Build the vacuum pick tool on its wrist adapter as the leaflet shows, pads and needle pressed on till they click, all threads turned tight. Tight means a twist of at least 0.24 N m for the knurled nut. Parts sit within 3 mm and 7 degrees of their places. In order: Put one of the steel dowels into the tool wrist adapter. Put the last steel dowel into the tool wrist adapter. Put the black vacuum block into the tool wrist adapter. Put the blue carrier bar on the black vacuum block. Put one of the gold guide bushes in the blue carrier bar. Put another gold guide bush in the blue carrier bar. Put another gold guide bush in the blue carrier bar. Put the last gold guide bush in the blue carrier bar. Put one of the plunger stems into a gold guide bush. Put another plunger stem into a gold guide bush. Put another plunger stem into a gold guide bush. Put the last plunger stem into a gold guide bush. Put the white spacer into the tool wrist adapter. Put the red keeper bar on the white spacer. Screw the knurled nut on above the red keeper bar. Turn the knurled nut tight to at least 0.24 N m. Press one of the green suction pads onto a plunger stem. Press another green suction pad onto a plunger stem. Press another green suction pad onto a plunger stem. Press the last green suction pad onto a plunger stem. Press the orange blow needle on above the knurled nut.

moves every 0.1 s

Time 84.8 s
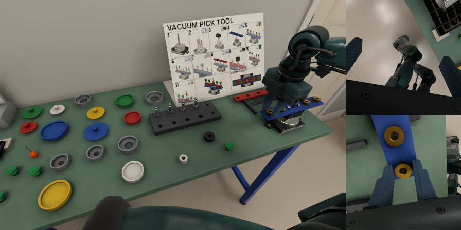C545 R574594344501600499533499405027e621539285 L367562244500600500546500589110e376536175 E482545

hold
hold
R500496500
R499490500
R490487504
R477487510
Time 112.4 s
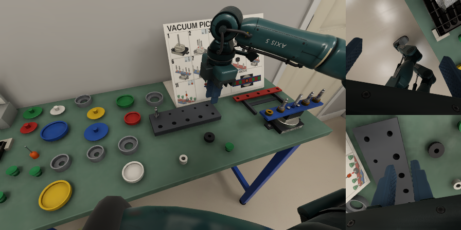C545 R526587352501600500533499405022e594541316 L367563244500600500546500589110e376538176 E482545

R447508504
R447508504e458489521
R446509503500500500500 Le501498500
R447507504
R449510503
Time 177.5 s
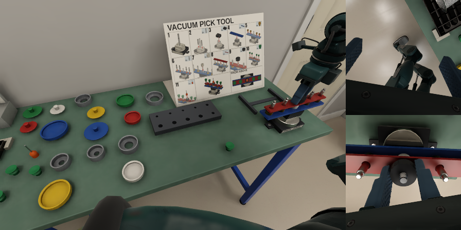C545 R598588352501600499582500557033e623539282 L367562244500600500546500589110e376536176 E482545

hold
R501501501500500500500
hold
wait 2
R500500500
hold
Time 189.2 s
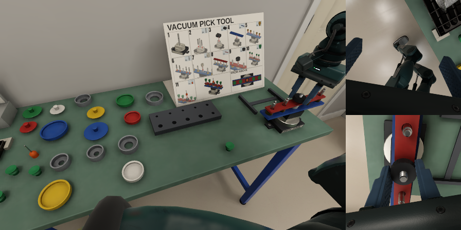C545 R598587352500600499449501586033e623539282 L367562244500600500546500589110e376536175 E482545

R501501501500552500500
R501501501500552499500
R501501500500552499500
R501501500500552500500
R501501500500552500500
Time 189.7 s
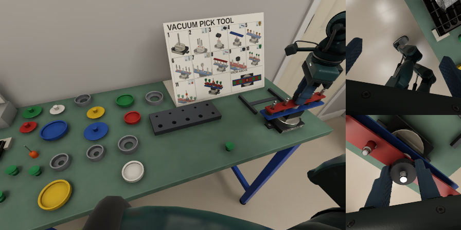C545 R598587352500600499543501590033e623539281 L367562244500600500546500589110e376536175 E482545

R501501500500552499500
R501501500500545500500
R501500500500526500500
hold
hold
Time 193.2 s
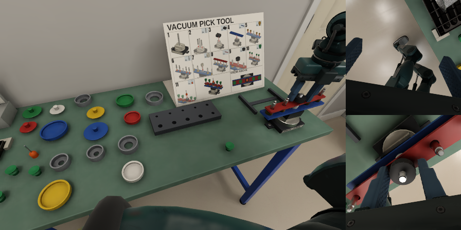C545 R598587352501600500600499502041e623540281 L367562244500600500546500589110e376536175 E482545

R500500500500468500500
hold
R500500500
R500500500500500500500
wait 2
R500500500500506500460
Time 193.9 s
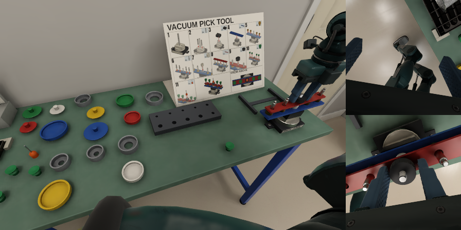C545 R598587352500600500598500520041e623540281 L367562244500600500546500589110e376536175 E482545

R500500500500515500500
R500500500500531500500
R501500500500546500500
R501500500500553500500
R501500500500554500500
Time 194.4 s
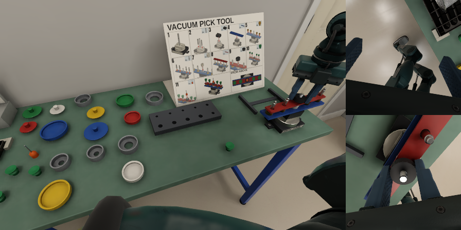C545 R598587352500600499586499448033e623540281 L367562244500600500546500589110e376536175 E482545

R501500500500555500500
R501500500500555500500
R501500500500555500500
R501500500500554500500
R501500500500554500500
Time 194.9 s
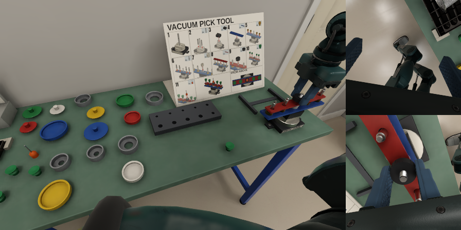C545 R598587352500600499500499400033e623540281 L367562244500600500546500589110e376536175 E482545

R501500500500555500500
R501500500500555500500
R501500500500555500500
R501500500500554500500
R501500500500555500500
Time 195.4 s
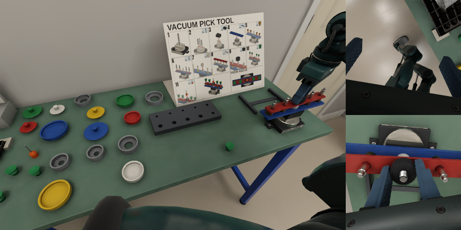C545 R598588352500600499414499449033e623540281 L367562244500600500546500589110e376536175 E482545

R501500500500555500500
R501500500500554500500
R501500500500555499500
R501500500500555499500
R501500500500554500500
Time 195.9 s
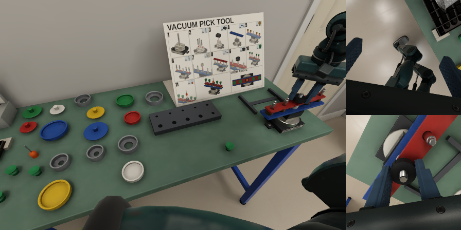C545 R598588352500600499413500549033e623540281 L367562244500600500546500589110e376536175 E482545

R501500500500554500500
R501500500500555499500
R501500500500555499500
R501500500500555500500
R501500500500554500500
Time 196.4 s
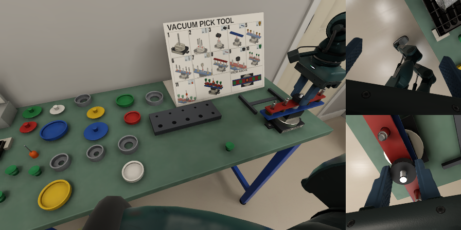C545 R598588352500600499497501600033e623540281 L367562244500600500546500589110e376536175 E482545

R501500500500554499500
R501500500500555499500
R501500500500555500500
R501500500500550500500
R501500500500531500500
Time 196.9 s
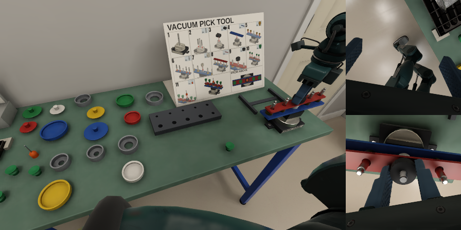C545 R598588352500600499580500560033e623540281 L367562244500600500546500589110e376536175 E482545

R501500500500511500500
hold
hold
R501500500500494500510
R501500500500486500508
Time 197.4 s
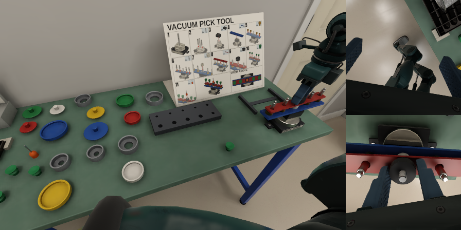C545 R598588352500600499579500561042e623540281 L367562244500600500546500589110e376536175 E482545

R500500500500469500500
R499500500500453500500
R499500500500446500500
R499501500500445500500
R500501500500446500500
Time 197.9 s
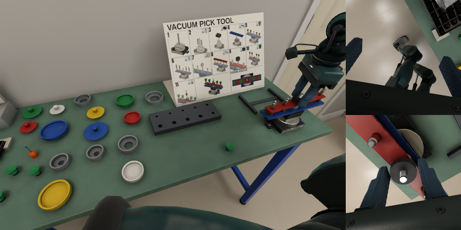C545 R598588352500600499512501599041e623540281 L367562244500600500546500589110e376536175 E482545

R500500500500446499500
R500499500500446499500
R500500500500445500500
R500500500500446500500
R500500500500446500500
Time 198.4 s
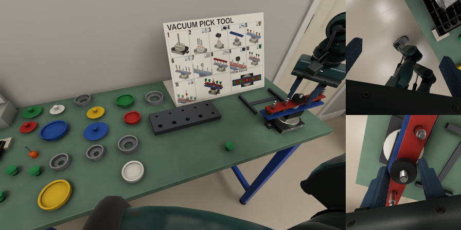C545 R598588352500600499421501561041e623540281 L367562244500600500546500589110e376536175 E482545

R500500500500445500500
R500500500500445500500
R500500500500446500500
R500500500500446500500
R500500500500445500500
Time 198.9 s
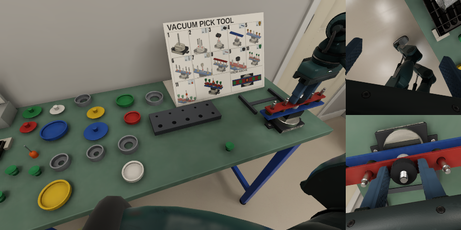C545 R598588352500600499407500464041e623540281 L367562244500600500546500589110e376536175 E482545

R500500500500445500500
R500500500500446500500
R500500500500446500500
R500500500500445500500
R500500500500445500500
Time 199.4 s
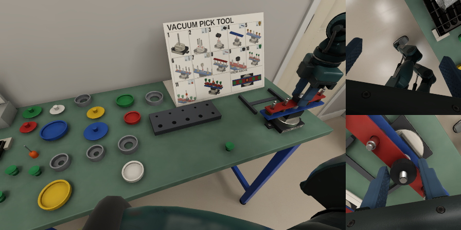C545 R598588352500600499484500401041e623540281 L367562244500600500546500589110e376536175 E482545

R500500500500446500500
R500500500500446499500
R500500500500446499500
R500500500499445500500
R500500500499446500500
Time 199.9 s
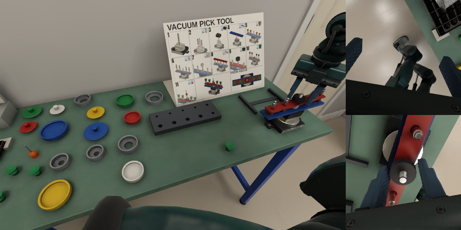C545 R598588352500600499577499436041e623540281 L367562244500600500546500589110e376536175 E482545

R500500500500446500500
R500500500500445500500
R500500500500449500500
R500500500500469500500
R500500500500489500500
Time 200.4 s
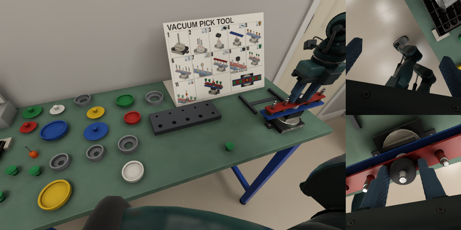C545 R598588352500600499598500519041e623540281 L367562244500600500546500589110e376536175 E482545

hold
hold
R500500500500507500460
R500500500500515500500
R500500500500530500500
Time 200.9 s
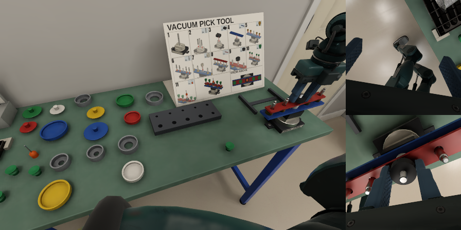C545 R598588352500600499599500511034e623540281 L367562244500600500546500589110e376536175 E482545

R501500500500544500500
R501500500500550500500
R501500500500551500500
R501500500500551500500
R501500500500552500500
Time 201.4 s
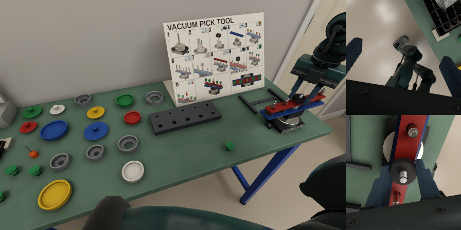C545 R598588352500600499570499428033e623540281 L367562244500600500546500589110e376536175 E482545

R501500500500552500500
R501500500500552500500
R501500500500552500500
R501500500500552500500
R501500500500551500500
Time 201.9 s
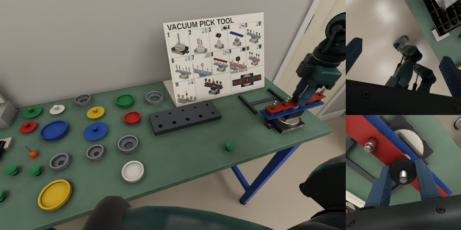C545 R598588352500600499469499405033e623541281 L367562244500600500546500589110e376536175 E482545

R501500500500551500500
R501500500500552500500
R501500500500552500500
R501500500500552500500
R501500500500552500500
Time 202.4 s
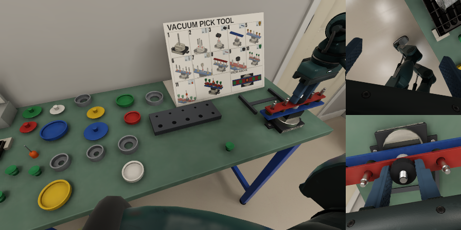C545 R598588352500600499404500472033e623541281 L367562244500600500546500589110e376536175 E482545

R501500500500552500500
R501500500500552500500
R501500500500551500500
R501500500500551500500
R501500500500552500500
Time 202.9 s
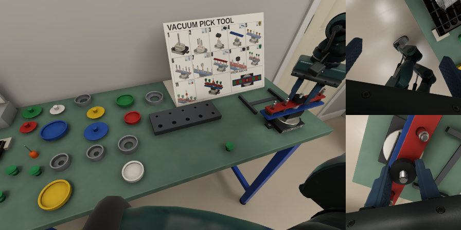C545 R598588352500600499417501556033e623541281 L367562244500600500546500589110e376536175 E482545

R501500500500552500500
R501500500500552500500
R501500500500552500500
R501500500500552499500
R501500500500549499500
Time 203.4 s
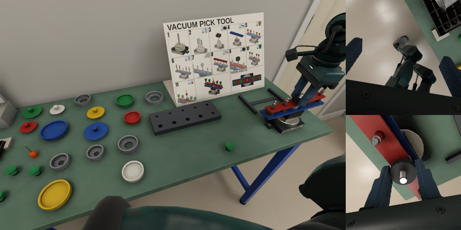C545 R598588352500600499511501599033e623541281 L367562244500600500546500589110e376536175 E482545

R501500500500539500500
R501500500500529500500
R501500500500524500500
R501500500500523500500
R501500500500523500500
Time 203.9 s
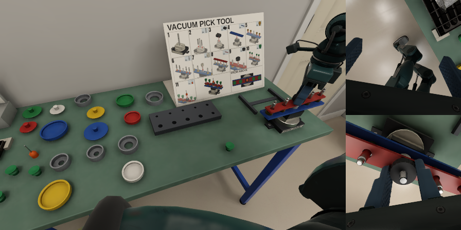C545 R598588352500600499560501580033e623541281 L367562244500600500546500589110e376536175 E482545

R501500500500523500500
R501500500500523500500
R501500500500522500500
R501500500500514500500
hold
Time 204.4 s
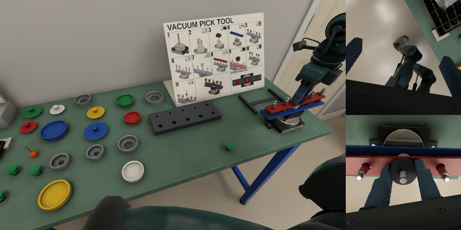C545 R598588352500600499583500556033e623541281 L367562244500600500546500589110e376536175 E482545

hold
R501500500500494500510
R501500500500485500508
R501500500500471500500
R500500500500459500500
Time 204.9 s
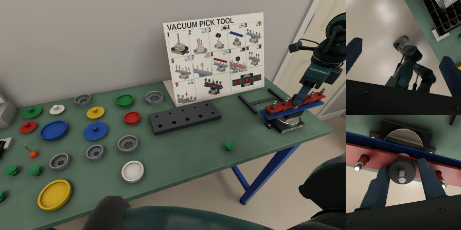C545 R598588352500600499562501578041e622541281 L367562244500600500546500589110e376536175 E482545

R499500500500453500500
R499500500500452500500
R500500500500452500500
R500500500500452500500
R500500500500453500500
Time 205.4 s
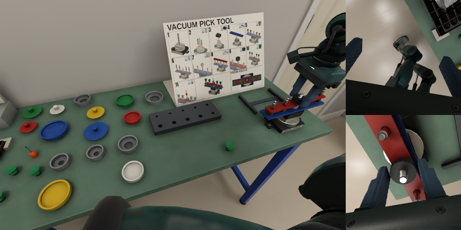C545 R598588352500600499485501599041e623541281 L367562244500600500546500589110e376536175 E482545

R500500500500453500500
R500500500500452500500
R500500500500456500500
R500500500500472500500
hold
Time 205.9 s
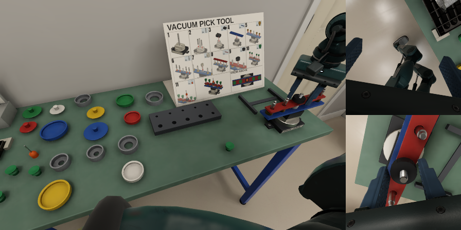C545 R598588352500600499419501559041e622541281 L367562244500600500546500589110e376536175 E482545

hold
hold
R500500500500506500460
R500500500500512500500
R500500500500519500500
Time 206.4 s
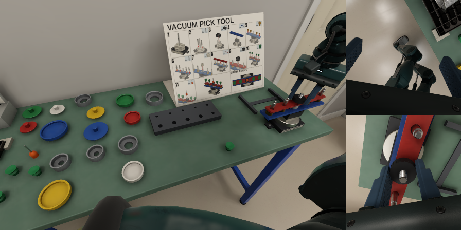C545 R598588352500600499427501569033e623541281 L367562244500600500546500589110e376536175 E482545

R500500500500524500500
R500500500500526500500
R500500500500527500500
R500500500500527500500
R500500500500526500500
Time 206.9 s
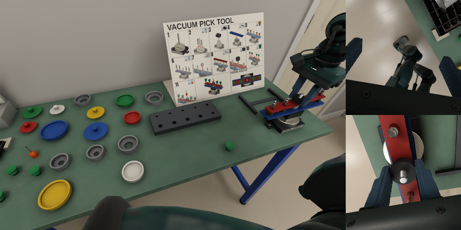C545 R598588352500600499470501595033e623541281 L367562244500600500546500589110e376536175 E482545

R500500500500526500500
R500500500500526500500
R500500500500526500500
R500500500500526500500
R500500500500526500500
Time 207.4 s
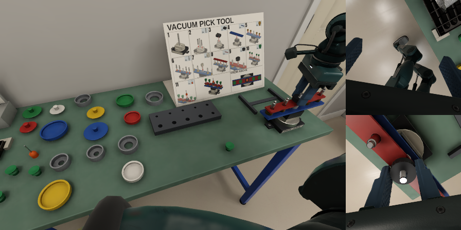C545 R598588352500600499519501598033e623541281 L367562244500600500546500589110e376536175 E482545

R500500500500527500500
R500500500500527500500
R500500500500526500500
R500500500500526500500
R500500500500526500500
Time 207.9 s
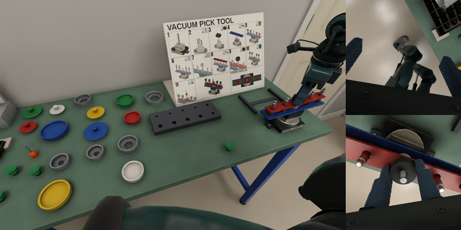C545 R598588352500600499564501577033e623541281 L367562244500600500546500589110e376536175 E482545

R500500501500526500500
R500500501500525500500
R500500501500515500500
R500500500500505500500
hold
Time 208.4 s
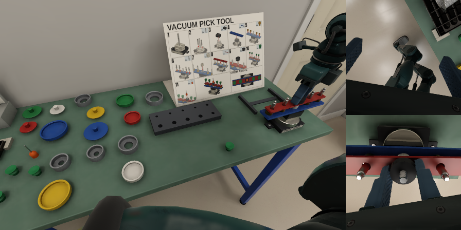C545 R598588352500600499583500555033e623541281 L367562244500600500546500589110e376536175 E482545

hold
R500500501500494500510
R500500501500486500508
R500500500500472500500
R500500500500459500500
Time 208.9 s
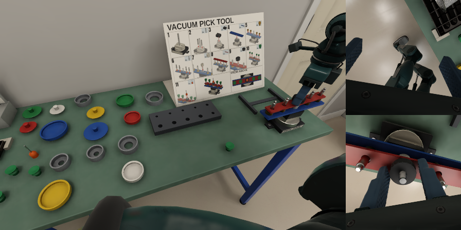C545 R598588352500600499562500578041e623541281 L367562244500600500546500589110e376536175 E482545

R500500500500453500500
R500500500500452500500
R500500500500452499500
R500500500500453499500
R500500500500452500500
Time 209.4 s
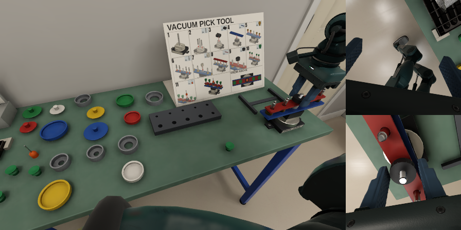C545 R598588352501600499477501597041e622541282 L367562244500600500546500589110e376536175 E482545

R501500500500452500500
R501500500500453500500
R500500500500456500500
R500500500500472500500
hold
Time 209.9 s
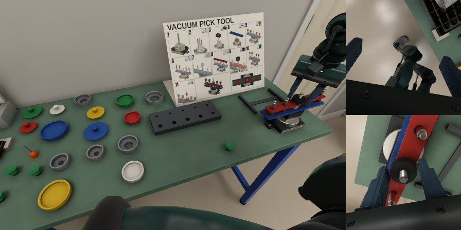C545 R598588352500600499419501559041e623541281 L367562244500600500546500589110e376536175 E482545

hold
hold
R500500500500506500460
R500500500500512500500
R500500500500519500500
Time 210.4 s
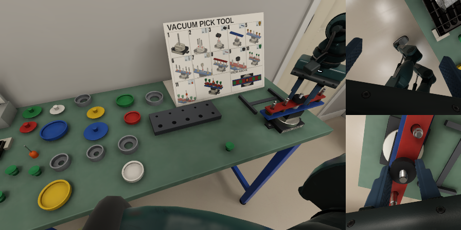C545 R598588352500600500427500569033e623541281 L367562244500600500546500589110e376536175 E482545

R500500500500524500500
R500500500500527500500
R500500500500527500500
R500500500500526500500
R500501500500526500500
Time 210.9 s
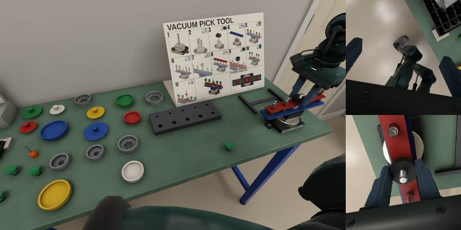C545 R598588352500600499469501595033e623541281 L367562244500600500546500589110e376536175 E482545

R500500500500526500500
R500500500500526500500
R500500500500526500500
R500501500500526500500
R500500500500527500500
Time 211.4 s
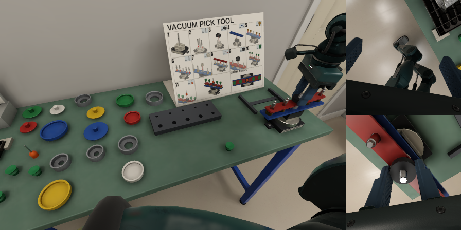C545 R598588352500600499519501598033e623541281 L367562244500600500546500589110e376536175 E482545

R500500500500527500500
R500500500500526500500
R500501501500526500500
R500500501500526500500
R500500501500526500500
